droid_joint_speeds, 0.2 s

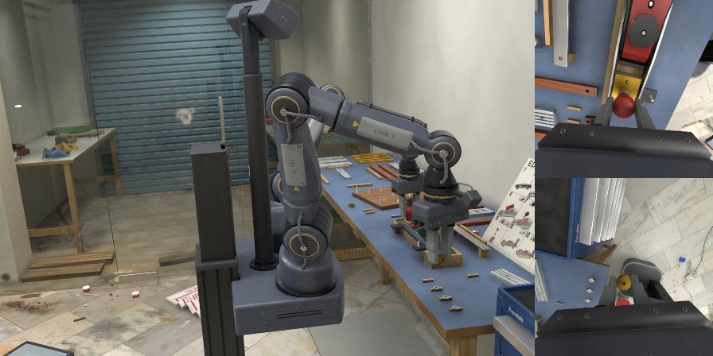R joints 19 -7 -7 109 -20 70 50, 298 -404 1072, 1 0 -100, -94 -34 -1, 25. L joints 11 34 11 92 -32 57 -67, 503 261 941, 1 0 -100, -99 -12 -1, 36. Torso joints 533. Base. Camera -147 -1337 1499, 10 97 -24, 99 -12 -6

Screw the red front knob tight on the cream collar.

[0.00, 0.00, 0.00, 0.00, 0.00, 0.00, 0.00, 1.00, 0.10, 0.02, 0.15, -0.01, -0.11, 0.06, -0.72, 0.74, 0.000, 0.000, 0.000, 0.00]
